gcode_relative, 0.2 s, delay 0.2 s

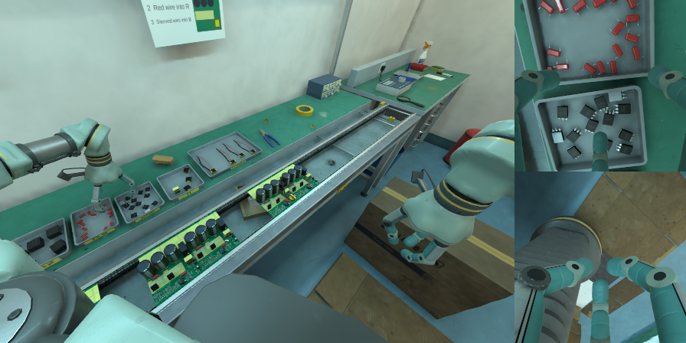R 422 -165 279, 1 0 -100, -28 -96 0, 17, tips 0 -17 146, 14 8 147, -14 8 147. L 332 676 141, -21 12 -97, 9 99 10, 95, tips 0 60 147, 46 -26 147, -47 -27 147. Base. Head 22 42. Camera 128 53 671, 67 27 -69, 38 -93 1

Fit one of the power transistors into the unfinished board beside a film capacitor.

T1 G91 G1 X0.0 Y0.0 Z0.0 A0.0 B0.0 C0.0 S17.1
T2 G91 G1 X5.7 Y-5.5 Z-2.3 A-1.0 B-0.9 C-2.9 S64.4
T2 M100 (thumb) 0.0 -6.0 0.1
T2 M100 (index) -6.6 3.4 -7.5
T2 M100 (middle) 5.9 3.4 -7.4
